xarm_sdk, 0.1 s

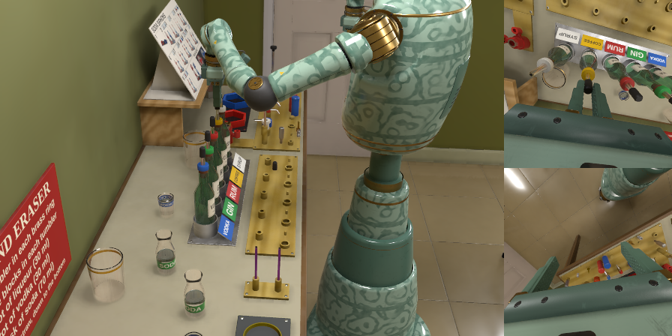R 254 -418 293, -1 1 -100, -1 100 1, 110. L 490 211 277, 1 0 -100, -35 94 -1, 15. Base. Camera -300 1708 1011, 36 -79 -50, -91 -41 1
right.set_servo_cartesian([254.1, -417.9, 293.1, 179.7, -0.4, -179.7])
right.set_gripper_position(850)
left.set_servo_cartesian([490.2, 210.7, 277.3, -179.6, 0.5, -159.8])
left.set_gripper_position(113)
base.move(0.0, 0.0, 0.0)

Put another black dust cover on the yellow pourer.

right.set_servo_cartesian([255.6, -417.3, 293.1, 179.7, -0.5, -179.7])
left.set_servo_cartesian([489.9, 211.3, 257.0, -179.7, 0.1, -159.8])
left.set_gripper_position(68)
base.move(-0.1, -0.2, 0.0)
